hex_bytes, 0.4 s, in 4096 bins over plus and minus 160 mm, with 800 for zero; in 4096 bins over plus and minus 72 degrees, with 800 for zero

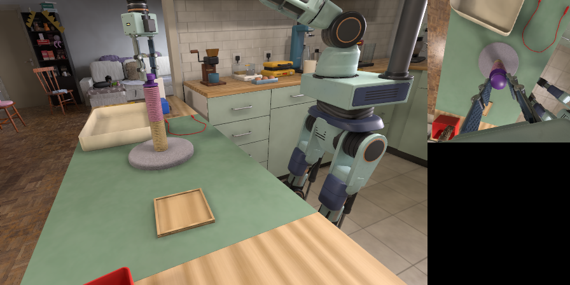R -233 90 812, -1 100 1, 55 -1 84, 40. Base. Camera 409, -2 41 91, 100 5 0

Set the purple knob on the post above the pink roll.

8007FB8027FB7FDD5ECC7800800800
